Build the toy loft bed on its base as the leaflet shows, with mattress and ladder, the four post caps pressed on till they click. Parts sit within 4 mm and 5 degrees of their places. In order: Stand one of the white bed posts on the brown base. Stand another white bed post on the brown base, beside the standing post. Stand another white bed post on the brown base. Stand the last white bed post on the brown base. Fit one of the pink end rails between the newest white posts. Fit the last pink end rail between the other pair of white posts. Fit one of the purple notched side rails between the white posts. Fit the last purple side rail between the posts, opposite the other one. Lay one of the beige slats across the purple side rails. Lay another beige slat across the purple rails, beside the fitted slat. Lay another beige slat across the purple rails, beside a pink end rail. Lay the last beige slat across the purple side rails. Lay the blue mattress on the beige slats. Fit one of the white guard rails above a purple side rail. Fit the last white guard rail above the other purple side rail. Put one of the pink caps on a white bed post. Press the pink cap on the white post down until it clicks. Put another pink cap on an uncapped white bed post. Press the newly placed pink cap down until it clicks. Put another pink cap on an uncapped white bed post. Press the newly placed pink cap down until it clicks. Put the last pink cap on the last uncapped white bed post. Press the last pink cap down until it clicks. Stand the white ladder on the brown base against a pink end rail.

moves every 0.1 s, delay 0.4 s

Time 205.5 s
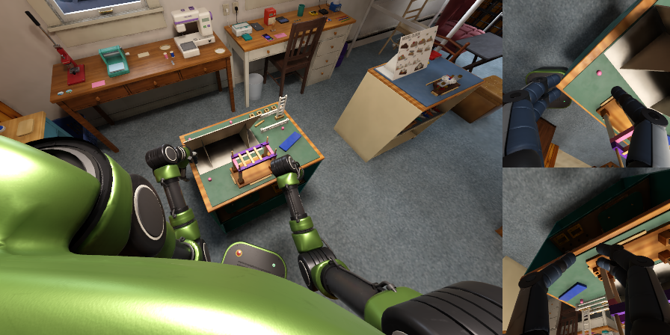C560 R543696344494598520400494496030t500476645i512523646m488523646e549652248 L428678349496600504537498593075t500547646i512455647m488454647e451654255

B532439560
B532439560
B531440559
B529443556
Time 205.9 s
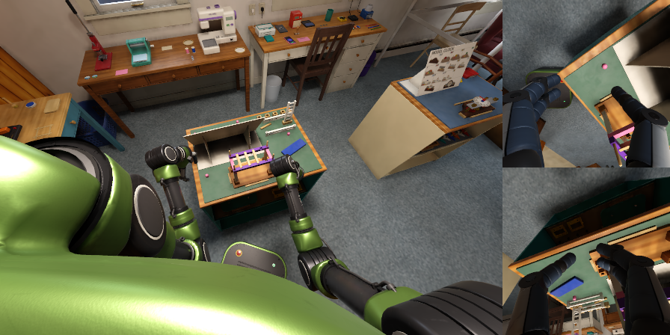C560 R542696344494598520400494496030t500476645i512523646m488523646e547652248 L428678349496600504537498593075t500547646i512455647m488454647e449654256

B527447552
B525451547
B521457541
B517465534
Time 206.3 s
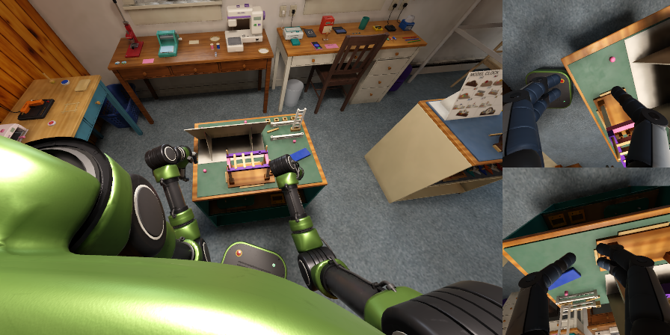C560 R541696344493598520400494496030t500476645i512523646m488523646e546652248 L427678349495600504537498593075t500547646i512455647m488454647e448654256

B513473526
B509481518
B505491510
B501495505
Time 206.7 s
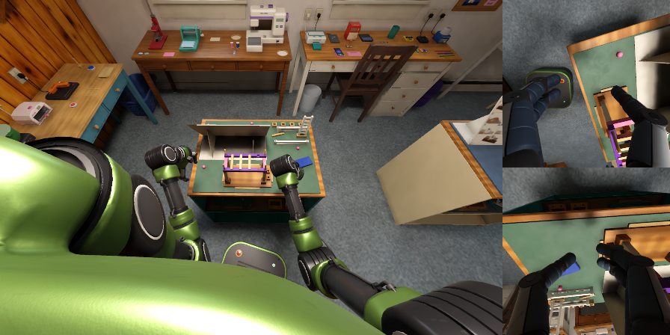C561 R541697344493598520400494496030t500476645i512523646m488523646e546652248 L427678349495600504537498593075t500547646i512455647m488454647e449654255

B499491508
B499481515
B500471524
R506500498500500501500 B500461531
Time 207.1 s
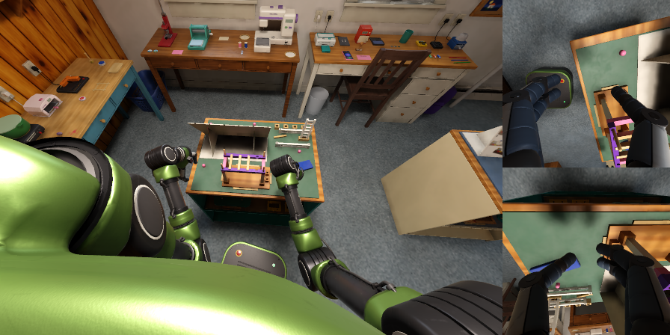C561 R541696344493598520400494496030t500476645i512523646m488523646e548652249 L426678348495600504537498593075t500547646i512455647m488454647e450654254

B501453538
B501446543
B501441549
B501437553
